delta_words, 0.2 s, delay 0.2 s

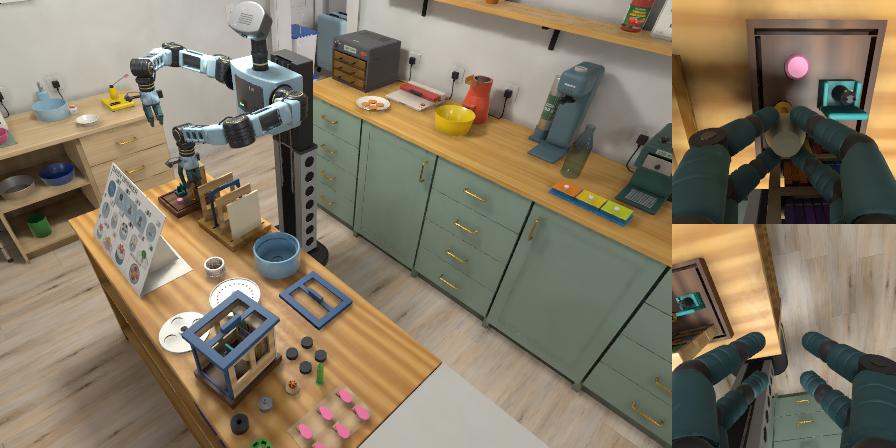R -731 817 1653, 0 100 0, -55 -1 83, 27, tips 19 -22 131, 19 22 131, -19 21 131, -19 -21 131. L -559 987 1446, -7 100 -4, -72 -2 70, 7, tips 20 12 132, 19 -11 132, -19 -10 131, -19 13 133. Base. Camera 1100, 2 63 77, 100 -4 0

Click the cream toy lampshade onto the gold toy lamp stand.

R right 0 open 1t500500500i500501500m500500500r500500500 L down 1 tipaway 0 close 7t499498499i500501499m500509496r500496498 B500500500
